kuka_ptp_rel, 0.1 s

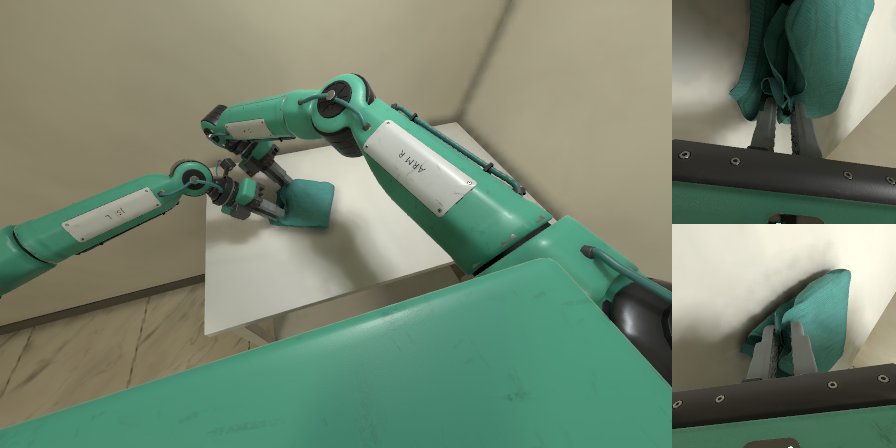R joints 92 -13 -126 40 -66 112 72, 634 -20 37, -39 -57 -73, -28 -68 68, 14. L joints 71 40 -84 106 -78 53 -143, 526 21 34, -11 -68 -72, -26 -68 68, 15. Torso joints 531. Camera 125 -19 530, 54 -16 -82, -29 -96 0

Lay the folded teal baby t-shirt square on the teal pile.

R: PTP_REL {A1 0.10, A2 0.03, A3 0.19, A4 0.05, A5 -0.01, A6 -0.46, A7 0.10}
L: PTP_REL {A1 0.22, A2 0.04, A3 -0.13, A4 -0.07, A5 -0.17, A6 0.32, A7 0.08}
